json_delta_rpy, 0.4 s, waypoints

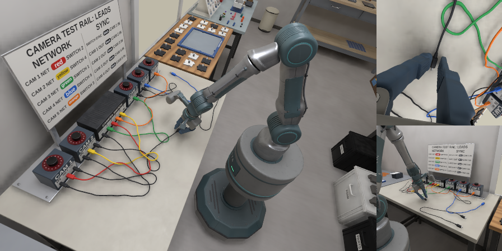R 492 -86 29, 25 -23 -94, 70 -62 34, 17. Base. Camera 615 606 842, -16 -65 -74, -98 5 17

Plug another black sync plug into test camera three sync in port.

{"arm": {"position": {"x": 2.3, "y": -2.6, "z": -17.7}, "rotation": {"roll": 0.1, "pitch": -0.3, "yaw": 0.0}}, "base": {"forward": -0.3, "left": -0.1, "turn_left": 0.0}}
